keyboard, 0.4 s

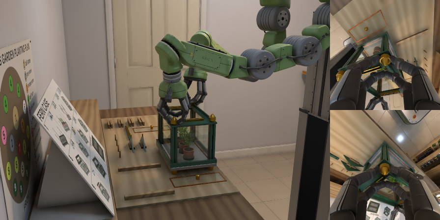R 106 332 1297, -16 96 -25, 84 0 -55, 16, tips 18 -16 146, 18 16 145, -18 5 141, -18 -5 141. L 33 332 1079, 7 96 28, -97 0 23, 17, tips 20 16 145, 18 -17 147, -18 -5 141, -18 5 141. Base. Camera 550, 0 27 96, 100 1 0

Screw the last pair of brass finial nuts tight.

R> s1 x14 thumb 0 -22 13 index 0 29 23 middle 0 19 15 ring 0 -20 15 L> x16 thumb 1 20 11 index 0 -30 23 middle 0 -20 14 ring 0 20 14
